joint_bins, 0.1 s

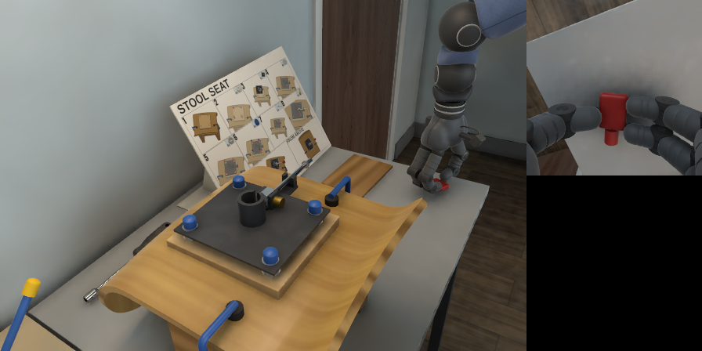R joints 66 141 -98 117 -62 5 51, 1 -831 20, -1 0 -100, 96 28 -1, 22, tips 0 -24 159, 15 21 159, -15 21 159. Torso joints 599. Base. Camera 601 -107 625, -21 -81 -54, -95 29 -7

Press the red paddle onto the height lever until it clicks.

125 128 134 131 126 130 125 12 128 128 128 128 127 127 128 127 127 128 128 128 128
